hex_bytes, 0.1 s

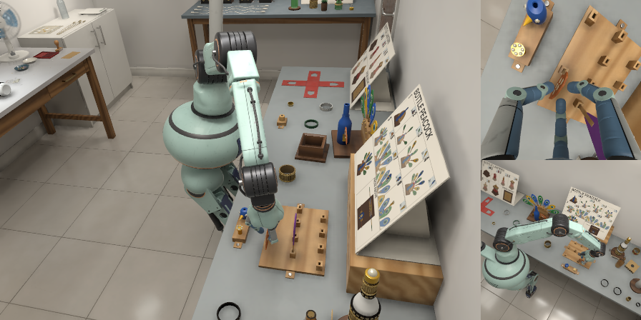R 20 793 736, 7 96 26, 97 -1 -23, 25, tips 0 -21 146, 18 10 146, -18 10 146. Base. Camera 1650, -4 59 81, 100 8 0

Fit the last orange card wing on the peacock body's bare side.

7FF804816800800800D25800800800800800800800800800800800800
